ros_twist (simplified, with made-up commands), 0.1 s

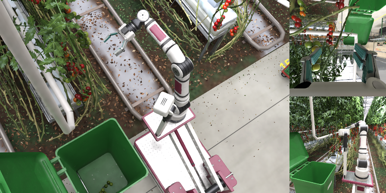R 725 282 1388, -11 93 -36, -99 -12 -2, 93. Camera -24 703 2789, 26 -28 -92, -54 -83 10

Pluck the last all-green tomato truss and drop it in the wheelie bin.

twist: {linear: {x: 0.193, y: -0.033, z: 0.143}, angular: {x: 0.31, y: 0.10, z: -0.39}}
gripper: {position: 0.093}
